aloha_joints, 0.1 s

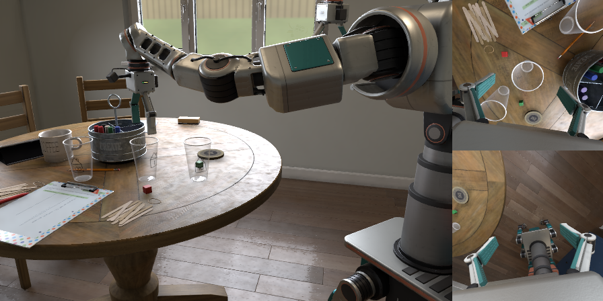R joints 128 6 -100 82 -90 108 -142, 495 20 360, 0 0 -100, 0 -100 0, 144. L joints 72 58 -41 53 112 -134 -54, 582 690 170, 0 0 -100, 100 0 0, 144. Torso joints 255. Camera -526 1022 481, 82 -47 -32, -49 -87 -1
[1.264, 1.005, -0.724, 0.919, 1.948, -2.344, -0.941, 1.00, 2.230, 0.098, -1.752, 1.423, -1.576, 1.892, -2.481, 1.00, 0.255]

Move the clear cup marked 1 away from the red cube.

[1.234, 1.005, -0.715, 0.921, 1.922, -2.305, -0.972, 0.75, 2.230, 0.097, -1.753, 1.422, -1.576, 1.893, -2.482, 1.00, 0.255]
